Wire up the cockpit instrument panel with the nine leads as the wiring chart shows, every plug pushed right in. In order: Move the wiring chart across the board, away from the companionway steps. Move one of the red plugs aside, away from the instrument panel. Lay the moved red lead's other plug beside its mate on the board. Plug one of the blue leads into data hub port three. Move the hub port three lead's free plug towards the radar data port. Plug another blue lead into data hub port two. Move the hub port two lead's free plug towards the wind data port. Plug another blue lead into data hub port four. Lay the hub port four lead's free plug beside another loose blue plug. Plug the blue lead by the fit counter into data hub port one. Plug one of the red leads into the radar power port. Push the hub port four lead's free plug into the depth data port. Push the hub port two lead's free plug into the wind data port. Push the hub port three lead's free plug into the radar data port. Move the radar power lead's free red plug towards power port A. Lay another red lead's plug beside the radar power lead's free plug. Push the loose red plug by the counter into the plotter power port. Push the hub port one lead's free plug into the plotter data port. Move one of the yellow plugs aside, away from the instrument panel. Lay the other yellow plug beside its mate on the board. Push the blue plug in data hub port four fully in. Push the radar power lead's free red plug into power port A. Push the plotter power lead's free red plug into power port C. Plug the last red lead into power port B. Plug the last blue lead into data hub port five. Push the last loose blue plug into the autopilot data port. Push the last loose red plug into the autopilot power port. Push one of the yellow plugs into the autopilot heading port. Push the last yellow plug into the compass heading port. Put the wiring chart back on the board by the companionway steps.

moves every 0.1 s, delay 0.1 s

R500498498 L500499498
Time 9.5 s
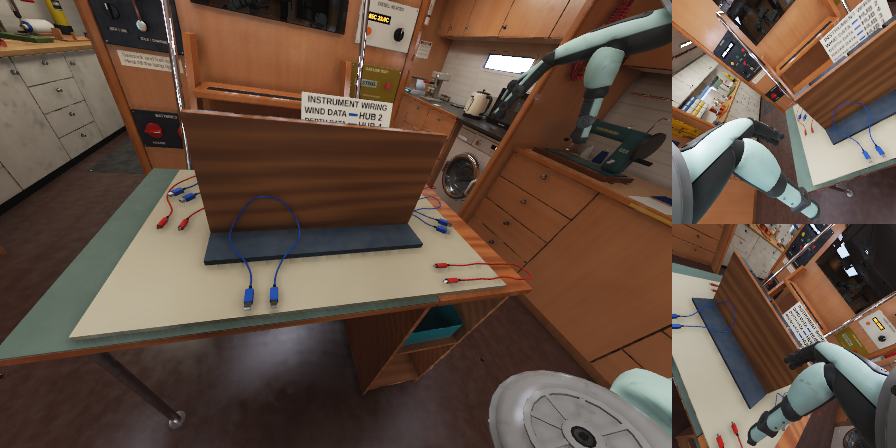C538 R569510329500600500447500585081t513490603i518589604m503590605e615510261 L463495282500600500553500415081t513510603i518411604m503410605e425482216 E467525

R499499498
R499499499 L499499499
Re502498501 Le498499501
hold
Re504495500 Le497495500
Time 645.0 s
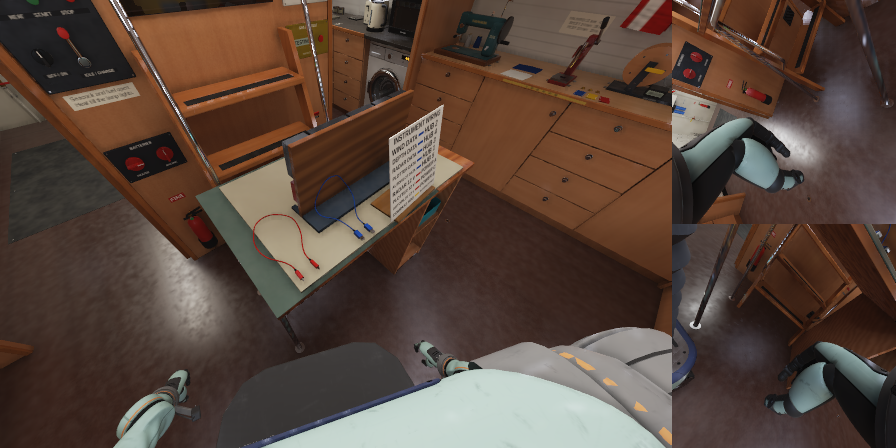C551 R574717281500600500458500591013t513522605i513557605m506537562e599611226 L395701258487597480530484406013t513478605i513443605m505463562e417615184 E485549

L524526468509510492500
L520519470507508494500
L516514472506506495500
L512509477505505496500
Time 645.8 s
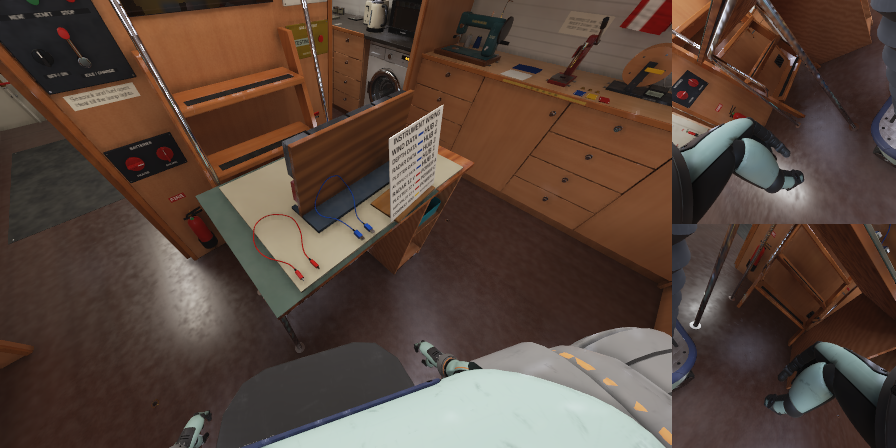C551 R574717281500600500458500591013t513522605i513557605m506537562e599611227 L411717237500600500509500400013t513479605i513443605m505463562e417611177 E485549

hold
hold
hold
R501496504
R504489515503500498500
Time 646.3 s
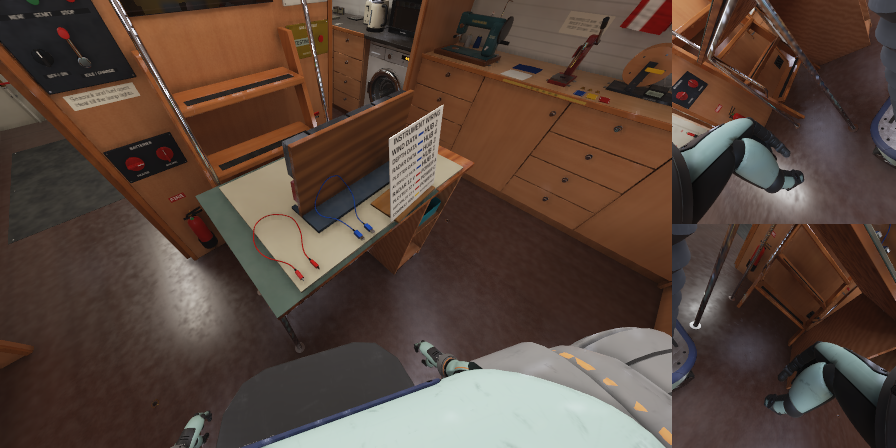C551 R574717281500600500458500591013t513522605i513557605m506537562e599611227 L411717237500600500509500400013t513479605i513443605m505463562e416611178 E485549

R509477531506499495500
R513462546508498493500
R515445558510497491500e514489500
R515428562512494490500e515488499
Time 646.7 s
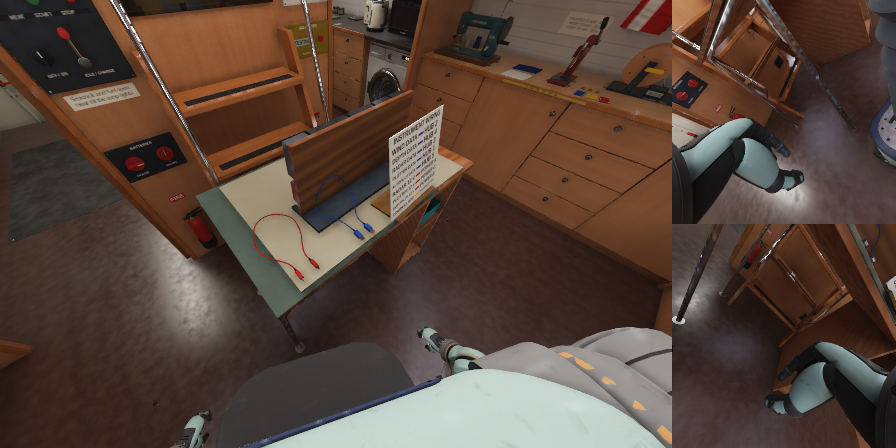C551 R577710291505600506457497590013t513522605i513557605m506537562e603608227 L411717237500600500509500400013t513479605i513443605m505463562e416611178 E485549

R512413560513490489500e517485500
R505402553514485487500e518483501
R497397540514481485500e518482502
R489399526513478484500e517482502
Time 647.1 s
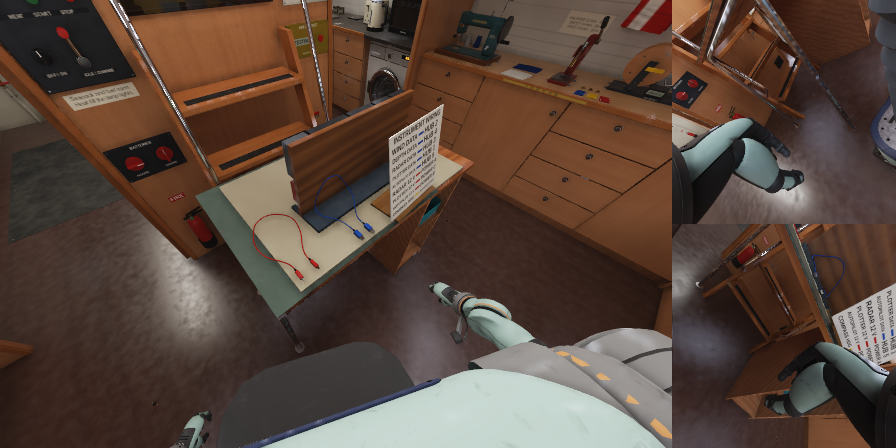C551 R584670320520594528442488581013t513522605i513557605m506537562e610601227 L411717237500600500509500400013t513479605i513443605m505463562e416610177 E485549

R482407512512477484500e514483502
R480421501511477484500e512484502
R481439495509480486500e510487502
R485459494506485489500e507491502
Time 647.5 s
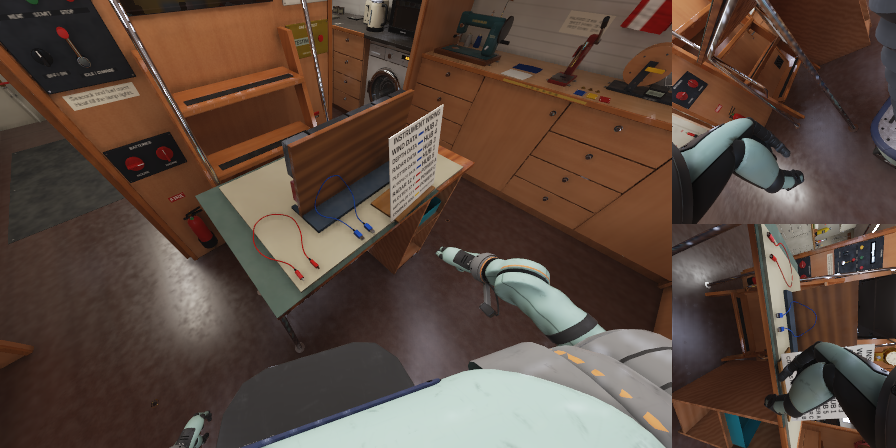C551 R577630327528581552417494555013t513522605i513557605m506537562e617593228 L411717237500600500509500400013t513479605i513443605m505463562e416610177 E485549

R491478496503492494500e503496501
R496491499501497498500
hold
hold
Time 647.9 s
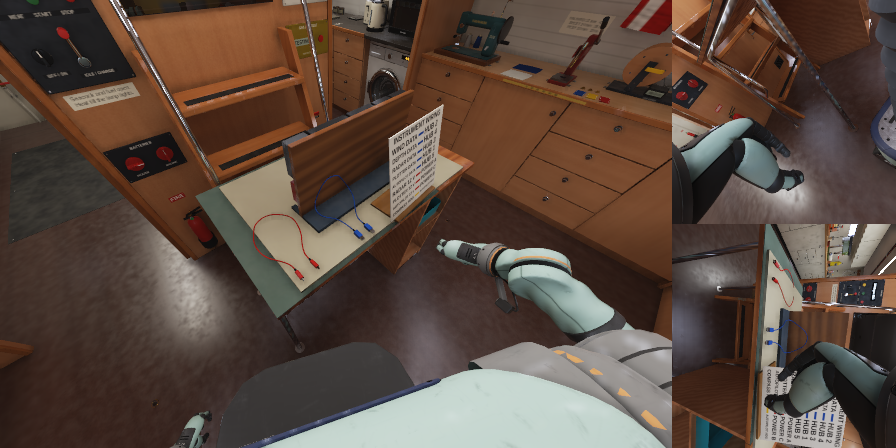C551 R573618325528575560409500542013t513522605i513557605m506537562e619591229 L411717237500600500509500400013t513479605i513443605m505463562e416611177 E485549

hold
B500503498
B501510494
B501520488
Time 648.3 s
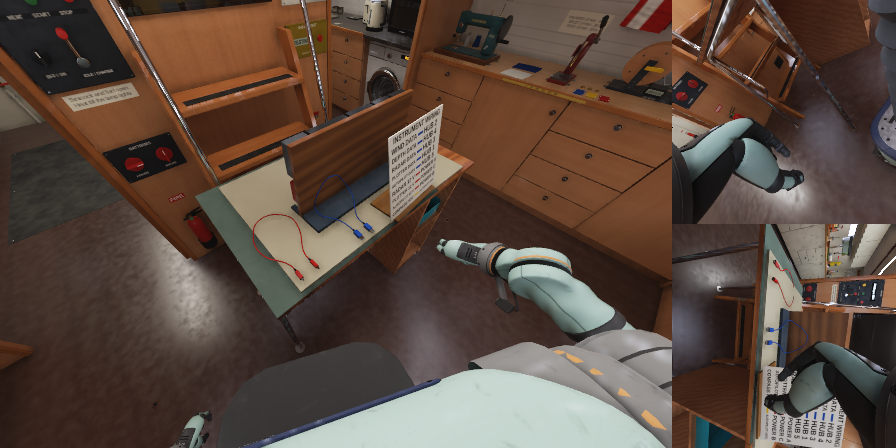C551 R573618325528575560409500542013t513522605i513557605m506537562e619591229 L410717237500600500509500400013t513479605i513443605m505463562e416610177 E485549

B502530481
B503539475
B503547470
B504554466
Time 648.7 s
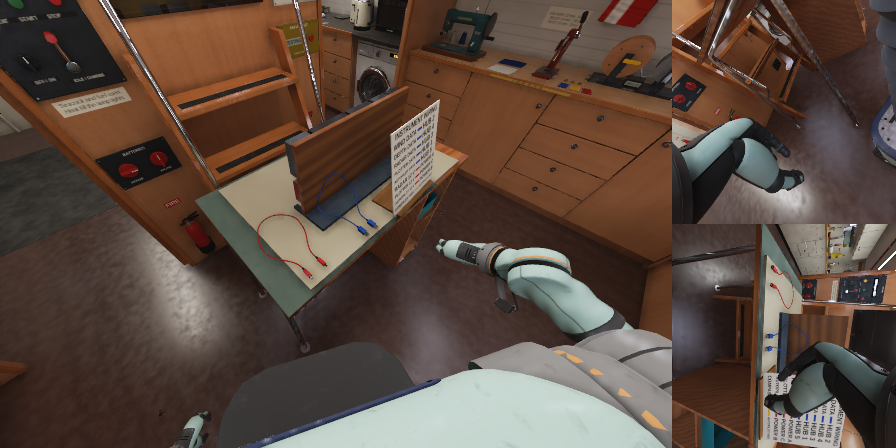C551 R572618325528574561409500542013t513522605i513557605m506537562e620591231 L409717237500600500509500400013t513479605i513443605m505463562e418610177 E485549

B505559463
B505563461
B505565459
B506567457
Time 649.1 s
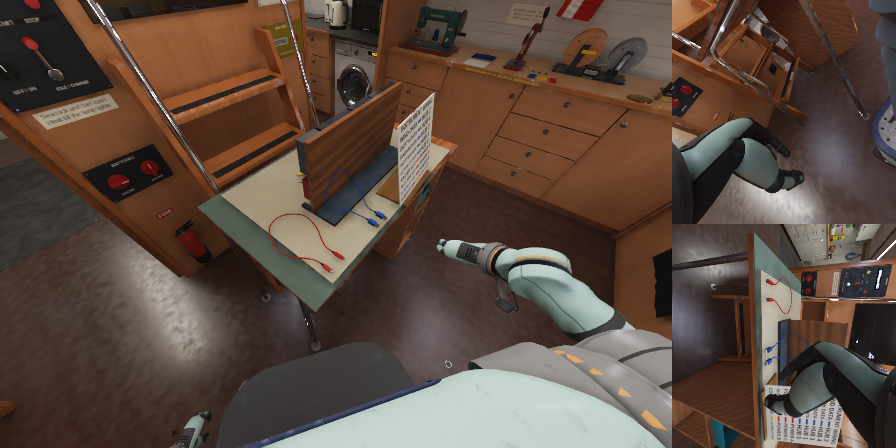C551 R573618325528575561409500542013t513522605i513557605m506537562e622591232 L410717237500600500509500400013t513479605i513443605m505463562e420610177 E485549

B506567458
B505564460
L500499501 B505560462
B504555465
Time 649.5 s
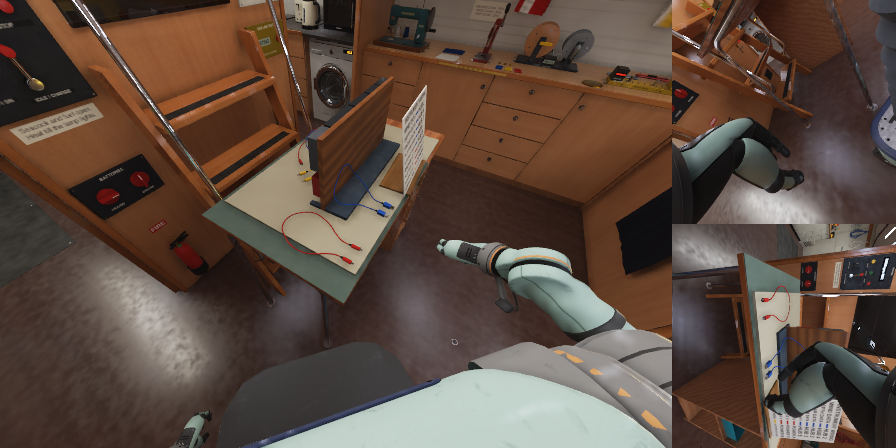C551 R573618325528574561409500542013t513522605i513557605m506537562e620591230 L411717237500600500509500400013t513478605i513443605m505463562e417610178 E485549

B504549469
B503541474
B502532479
B501523485
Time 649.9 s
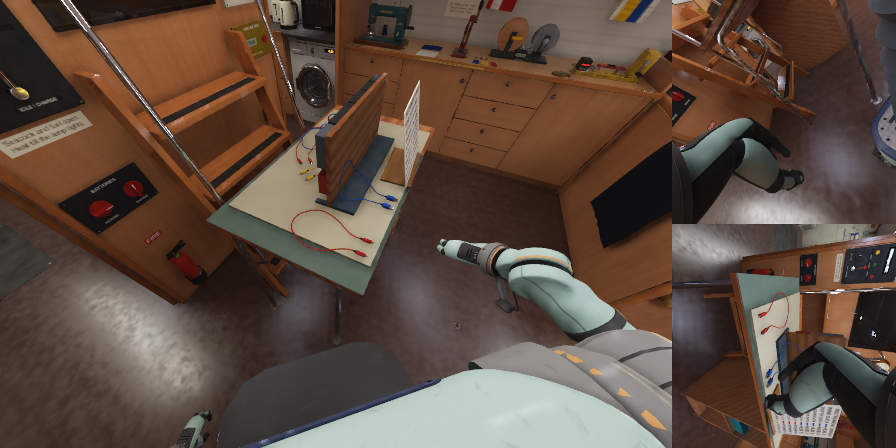C551 R574618325528574561409500542013t513522605i513557605m506537562e623591231 L412717237501600500509500400013t513479605i513443605m505463562e420610177 E485549

B501514492
B501506497
B503504500
B508508501
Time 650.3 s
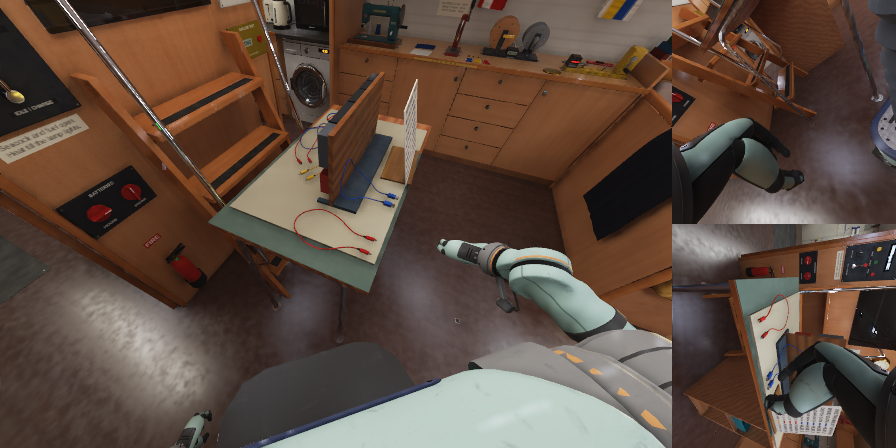C551 R574618325528574561409500542013t513522605i513557605m506537562e620591229 L411717237500600500509500400013t513479605i513443605m505463562e417610177 E485549

B512515500
B516521500
B521526500
B525532500
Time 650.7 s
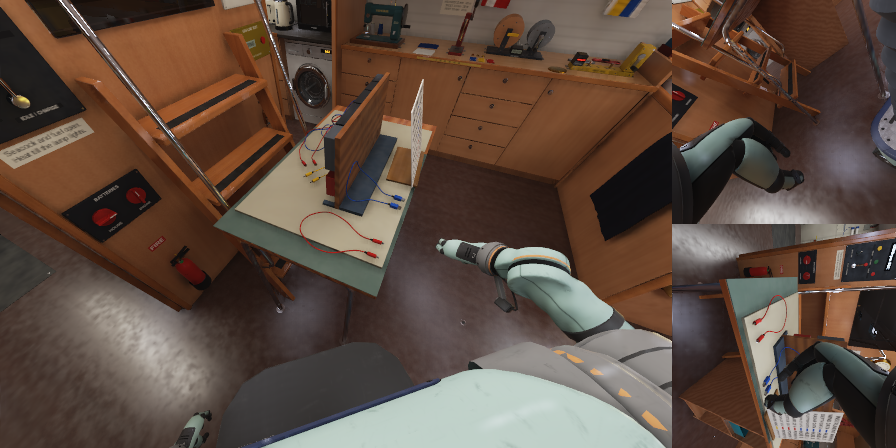C551 R572618326528574561409500542013t513522605i513557605m506537562e620591229 L410716238500600500509500400013t513479605i513443605m505463562e416611177 E485549

B529536500
B532540500
B534544500
B537547500
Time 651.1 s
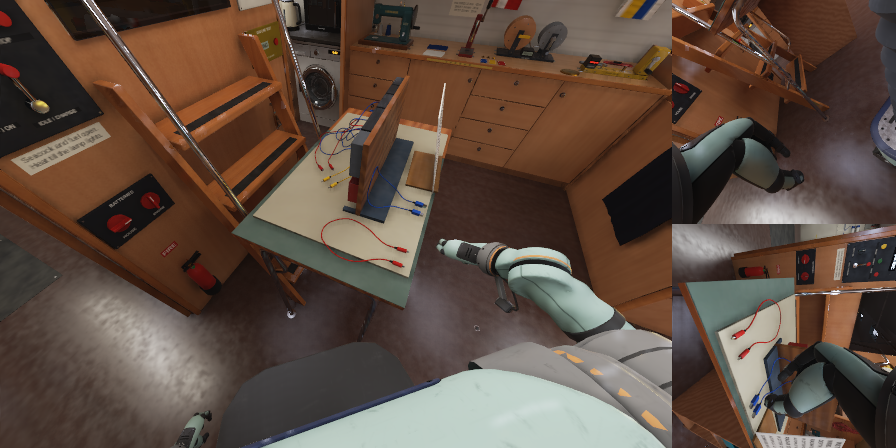C551 R573618325528575560409500542013t513522605i513557605m506537562e621591228 L410716237500600500509500400013t513479605i513443605m505463562e418610176 E485549

B540550500
B541553500
B542555500
B543555500
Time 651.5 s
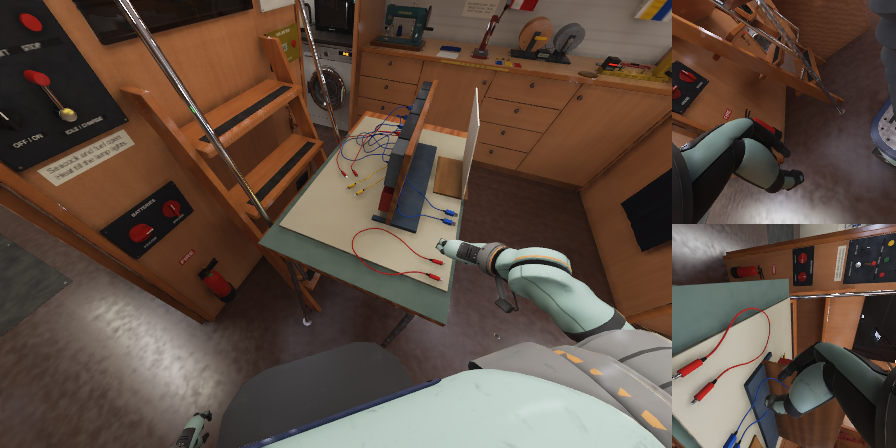C551 R573618325528575560409500542013t513522605i513557605m506537562e623591228 L410717237500600500509500400013t513479605i513443605m505463562e419610176 E485549

B544555500
B544556500
B543555500
B542553500
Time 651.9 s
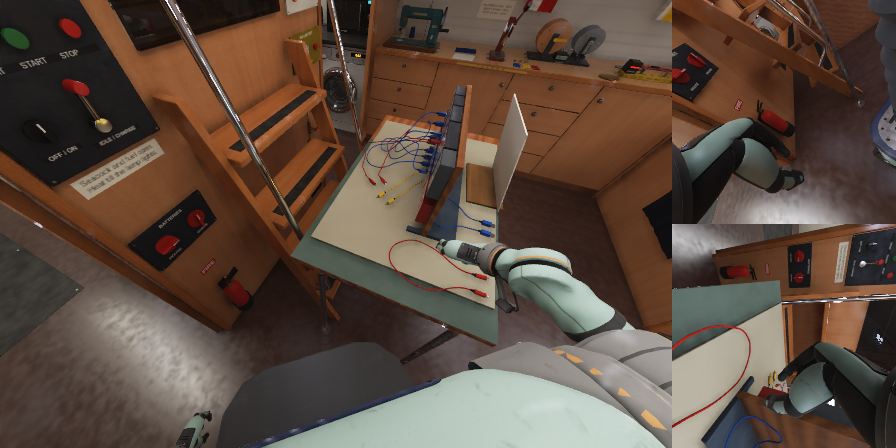C551 R573618325528575560409500542013t513522605i513557605m506537562e619591229 L411717237500600500509500400013t513479605i513443605m505463562e416610177 E485549

B540551500
B538549500
B536546500
B533542500
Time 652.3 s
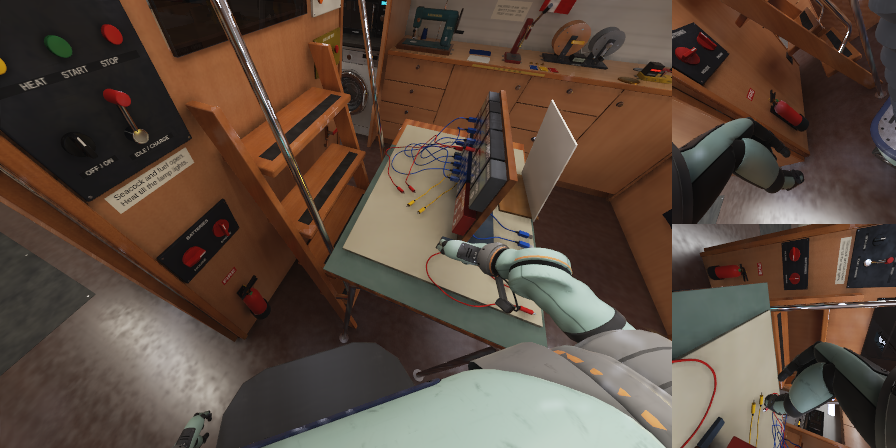C551 R573618325528575560409500542013t513522605i513557605m506537562e620591229 L411717237500600500509500400013t513479605i513443605m505463562e417610177 E485549

B530538500
B527534500
B523529500
B519524500
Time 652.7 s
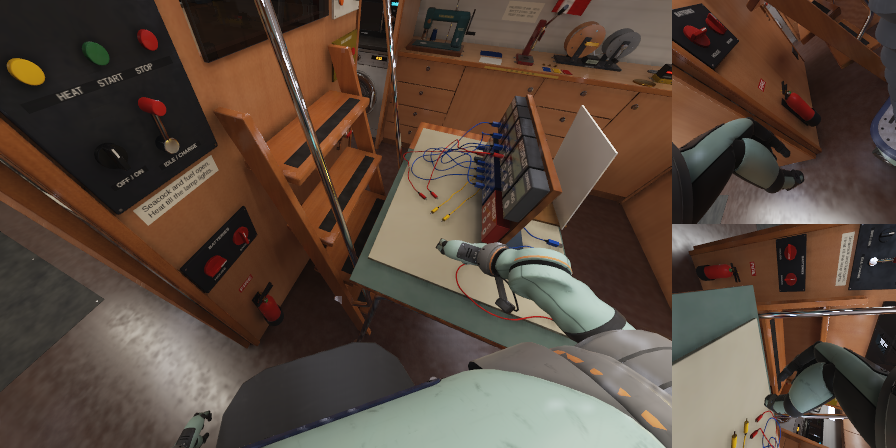C551 R573618325528574560409500542013t513522605i513557605m506537562e620591229 L411717237500600500509500400013t513479605i513443605m505463562e417610177 E485549

B514518500
B510512500
B505507500
B505503502
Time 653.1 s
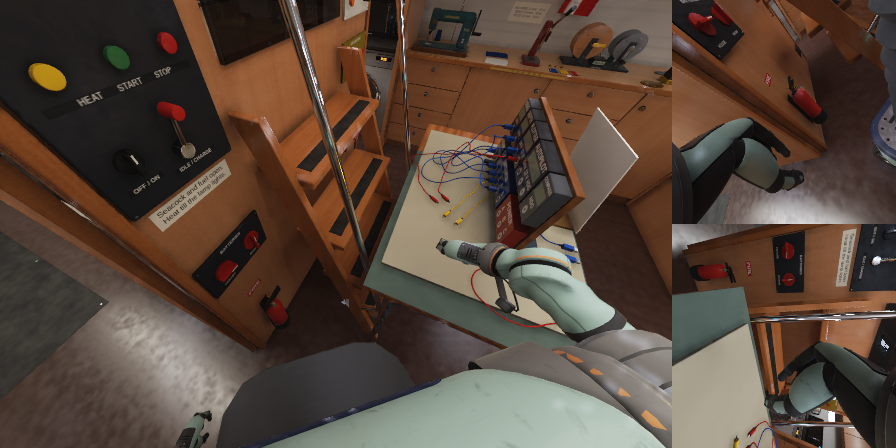C551 R574618325528574560409500542013t513522605i513557605m506537562e621591229 L411717237500600500509500400013t513479605i513443605m505463562e417610177 E485549

B515503509
B529506518
B541509525
B548510529
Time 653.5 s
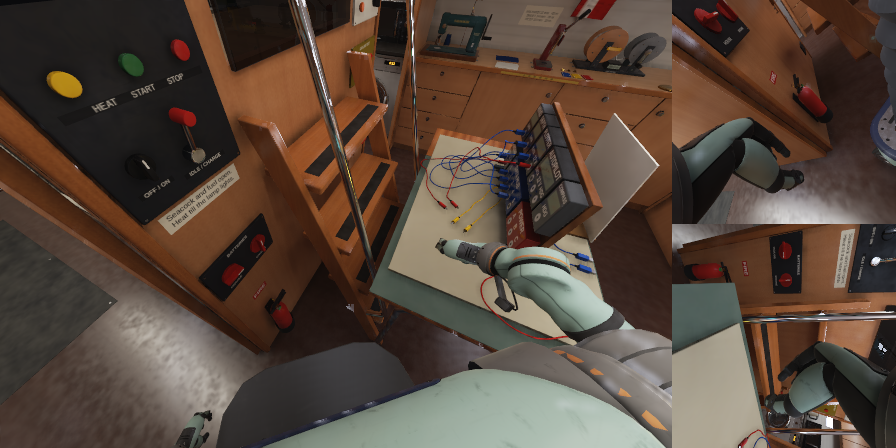C551 R572618327528574561409499542013t513522605i513557605m506537562e617591233 L409716240500600501509501400013t513479605i513443605m505463562e414611181 E485549

B547510528
B537508523
B523505514
hold
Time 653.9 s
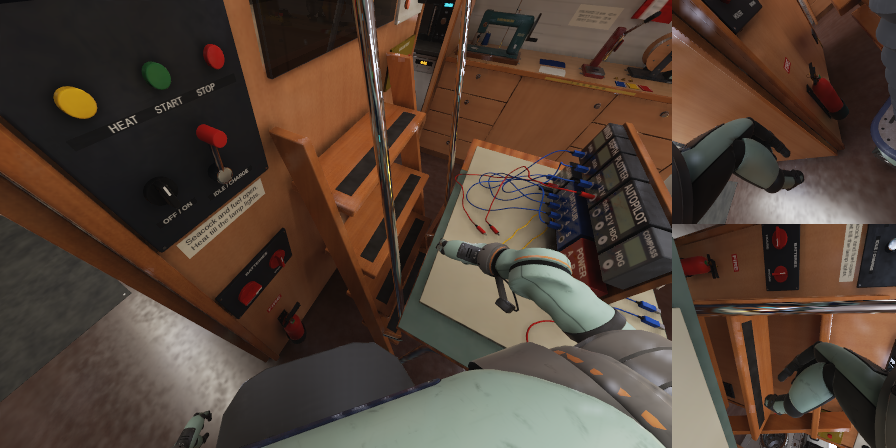C552 R574619324528575560409501542013t513522605i513557605m506537562e622591223 L412717235501600499509499400013t513478605i513443605m505463562e418610173 E485549

hold
hold
hold
hold
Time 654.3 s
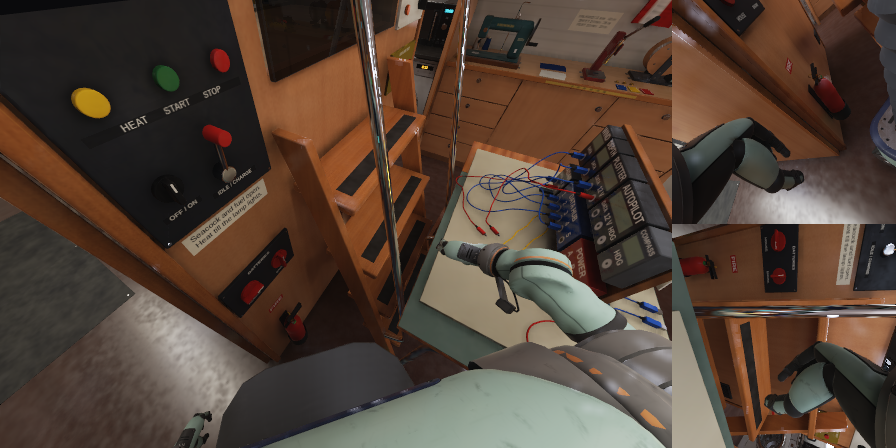C551 R573618326528574561409500542013t513522605i513557605m506537562e618591231 L410717238500600501509501400013t513479605i513443605m505463562e416610179 E485549

hold
hold
hold
hold
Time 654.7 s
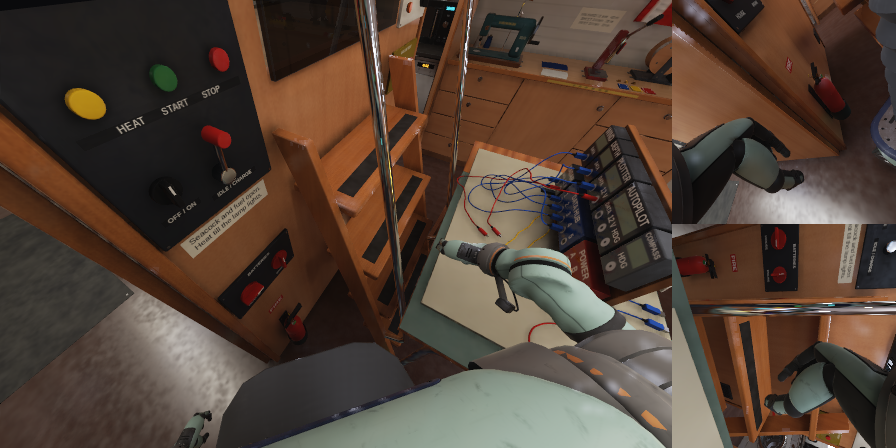C551 R573618325528575560409500542013t513522605i513557605m506537562e620591228 L411717237500600500509500400013t513479605i513443605m505463562e417610177 E485549

hold
E495499
E477496
E446492
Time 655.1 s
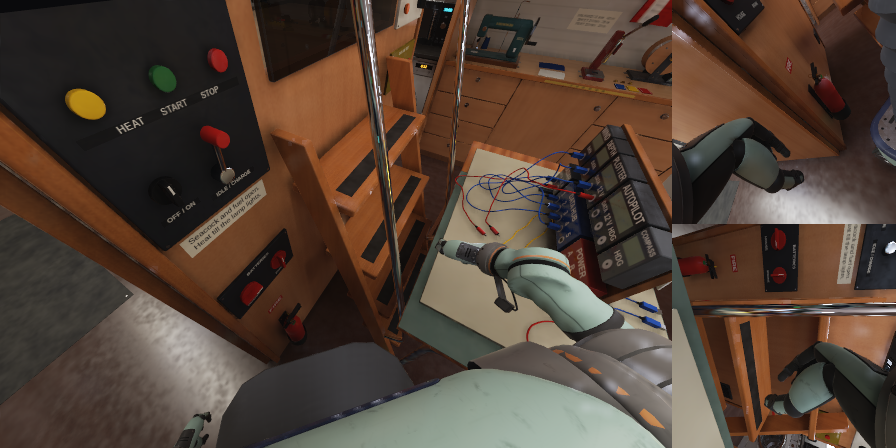C551 R573618326528574561409500542013t513522605i513557605m506537562e619591230 L411717237500600500509500400013t513479605i513443605m505463562e416610177 E485549

E413487
E385483
E368480
E364480
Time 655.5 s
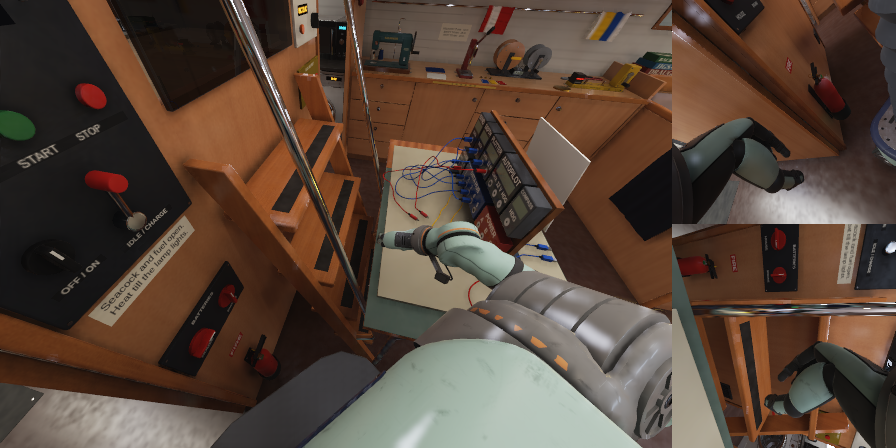C547 R531619345503575567400500504013t513522605i513557605m506537562e611592274 L415718201500600500546500411013t513479605i513443605m505463562e443612148 E462545

E375481
E399485
E433490
hold
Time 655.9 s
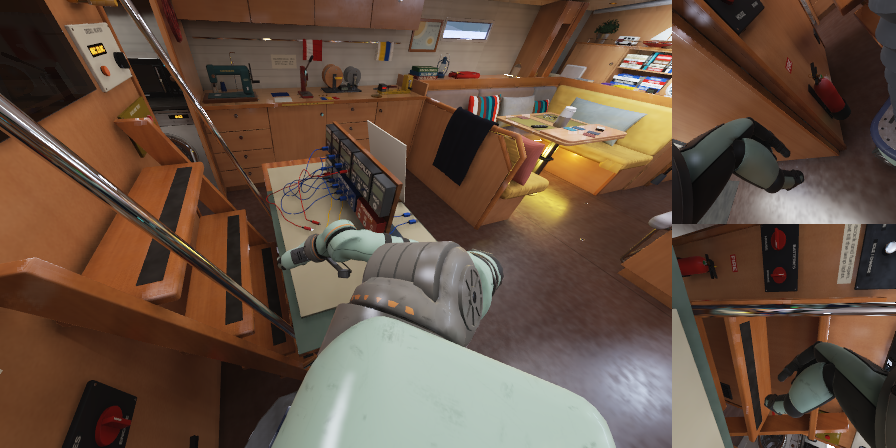C542 R469621344469575559412500453013t513522605i513557605m506537562e574594323 L441720162500600500585500447013t513479605i513443605m505463562e492614130 E432541

hold
hold
hold
hold
hold
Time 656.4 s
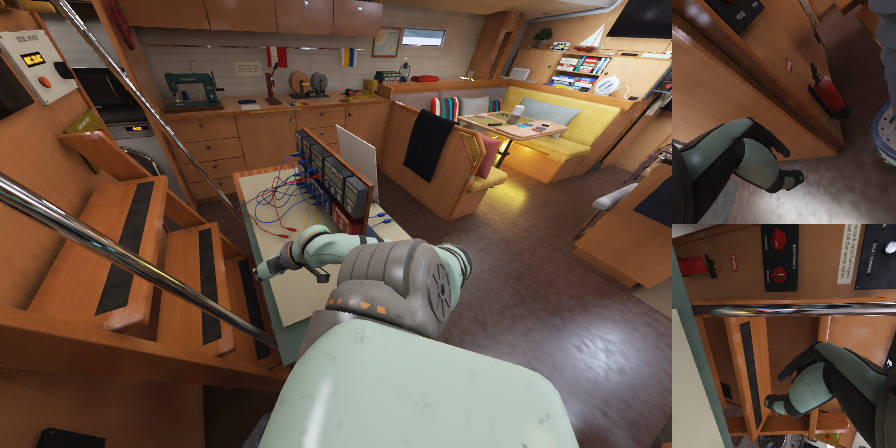C541 R460622341464575556416500446013t513522605i513557605m506537562e566594328 L446720157500600500589500453013t513479605i513443605m505463562e500614129 E428540

R500499501t500501500
R501499506500502500500t500503500i500498500
R503499514500505500500t501508498i501493498m500500499
R507498525500509500500t500503500i500498500m500500501
R510498534500513500500t500499500i500501500
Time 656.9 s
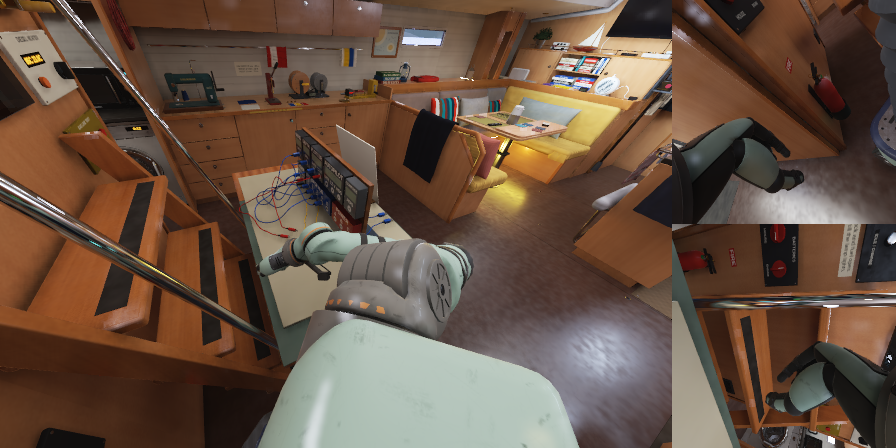C541 R462622346467575558413500451007t513526604i513553604m506537561e567594328 L446720157500600500589500454013t513479605i513443605m505463562e500614129 E428540

R512500540500515500500
R512503543501515500500e499506495
R511508543501513500500e496508496
R510513543500512500500t500499500e494508499
